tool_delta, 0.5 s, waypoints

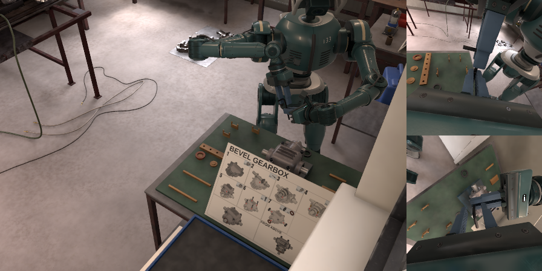R 313 1021 1262, 27 87 -41, 50 -49 -72, 32. L 325 1054 1243, -50 49 72, 82 0 57, 6. Base. Camera 2157, -1 69 72, 100 1 0

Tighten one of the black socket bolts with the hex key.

R500499505500499500468 L500500500500500500494 B500500500
